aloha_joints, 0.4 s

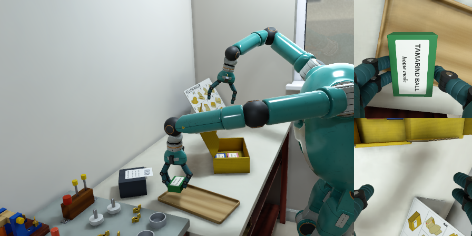R joints 135 73 -112 110 106 -66 51, 489 -210 276, 26 2 -96, 96 10 26, 106, tips 0 -62 146, 12 61 147, -12 61 147. L joints 93 46 -90 43 103 -76 3, 638 311 75, 2 1 -100, -98 21 -2, 48, tips 0 32 145, 12 -33 146, -12 -32 147. Torso joints 468. Base. Camera 394 1382 693, 20 -93 -30, -98 -18 -7
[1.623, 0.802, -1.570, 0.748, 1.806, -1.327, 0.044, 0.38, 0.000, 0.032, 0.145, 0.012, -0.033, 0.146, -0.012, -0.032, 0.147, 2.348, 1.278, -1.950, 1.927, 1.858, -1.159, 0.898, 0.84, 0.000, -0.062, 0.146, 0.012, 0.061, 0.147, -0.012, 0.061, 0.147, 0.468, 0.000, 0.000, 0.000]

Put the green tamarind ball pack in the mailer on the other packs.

[1.671, 1.008, -1.560, 1.280, 1.742, -1.316, 0.150, 0.26, 0.000, 0.023, 0.143, 0.012, -0.025, 0.145, -0.012, -0.024, 0.145, 2.347, 1.278, -1.951, 1.926, 1.858, -1.158, 0.897, 0.84, 0.000, -0.063, 0.145, 0.012, 0.061, 0.147, -0.012, 0.061, 0.147, 0.468, 0.000, 0.000, 0.000]
